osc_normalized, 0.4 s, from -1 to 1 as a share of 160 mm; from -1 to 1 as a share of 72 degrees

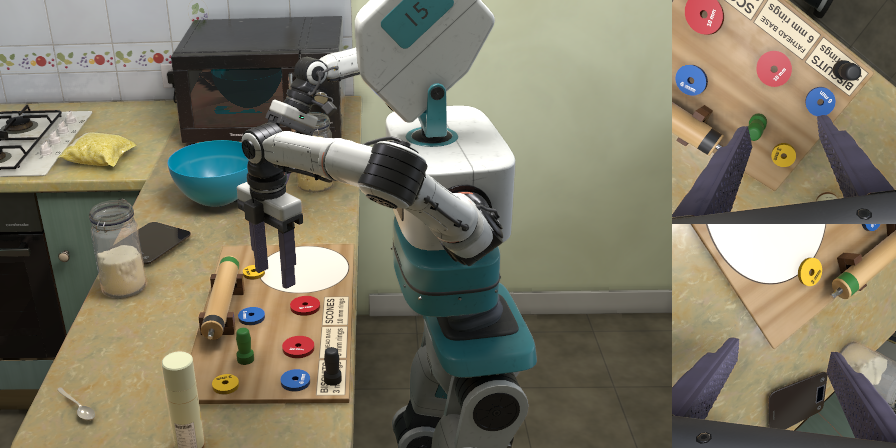R 384 -332 185, 44 32 -84, 61 58 54, 90. L 398 169 217, 0 -1 -100, -59 81 0, 68. Base. Camera 413 1594 1074, -8 -88 -47, -99 11 -4

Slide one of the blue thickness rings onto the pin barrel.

[0.112, 0.237, -0.080, 0.015, 0.068, -0.085, -0.19, -0.048, 0.144, -0.222, 0.003, -0.003, 0.079, -0.06, 0.000, 0.000, 0.000]
